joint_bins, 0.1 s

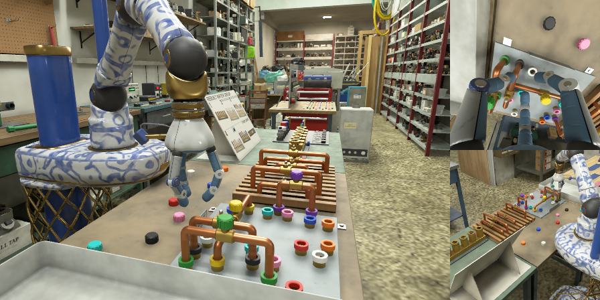R joints 31 42 -11 80 9 58 -122, 496 -338 107, 2 -2 -100, 20 98 -1, 37, tips 0 -26 147, 23 13 147, -23 13 147. Torso joints 591. Base. Camera 734 -857 338, -30 92 -24, 95 31 -1

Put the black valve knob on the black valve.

128 125 125 145 132 116 131 66 128 128 128 128 128 128 128 128 128 128 128 128 128
